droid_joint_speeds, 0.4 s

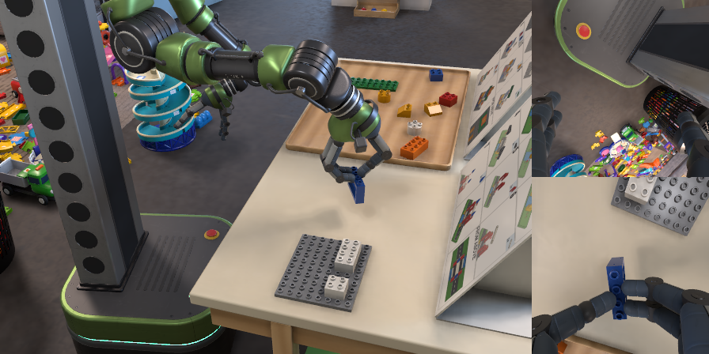R joints 23 14 82 27 -63 138, 592 -384 835, 3 1 -100, -97 -25 -3, 6, tips 0 -13 129, 12 10 131, -12 10 131. L joints 11 0 40 12 -109 18, 142 211 592, -50 -10 -86, -74 -47 48, 126, tips 0 75 145, 12 -74 147, -12 -74 147. Torso joints 670. Base. Camera 593 -1336 1478, -14 82 -56, 99 13 -6

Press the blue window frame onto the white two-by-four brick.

[0.34, 0.14, -0.23, -0.23, 0.28, 0.40, 1.00, 0.000, 0.000, 0.000, 0.000, 0.000, 0.000, 0.000, 0.000, 0.000, 0.00, 0.00, 0.00, 0.00, 0.00, 0.00, 0.00, 0.000, 0.000, 0.000, 0.000, 0.000, 0.000, 0.000, 0.000, 0.000, 0.000, 0.000, 0.000, 0.000]
